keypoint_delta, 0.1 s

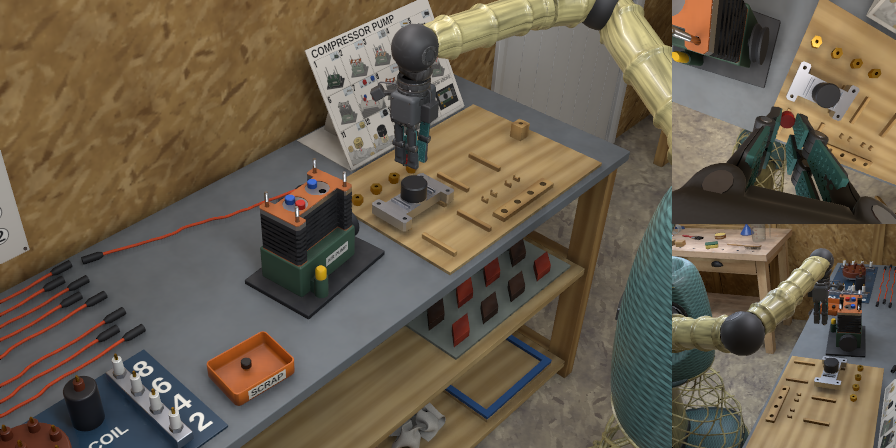R 138 971 1463, 1 100 0, 62 -1 78, 18. Camera 1197, -1 62 79, 100 1 0

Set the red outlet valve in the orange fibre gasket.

R451477476509500515487501487
